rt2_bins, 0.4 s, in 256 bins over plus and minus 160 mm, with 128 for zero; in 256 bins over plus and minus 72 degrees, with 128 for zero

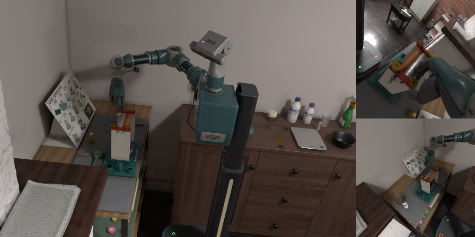R 485 -221 262, -1 -1 -100, -25 97 0, 30, tips 15 24 124, 24 69 125, 7 69 125, -10 40 66, -22 39 59. Base. Camera 206 1353 1194, -1 -85 -52, -99 -5 10

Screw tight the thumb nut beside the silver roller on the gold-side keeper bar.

0 128 129 128 129 128 207 174 128 128 128 128 128 128 128 128 128 128 128 128 128 128 128 128 128 128
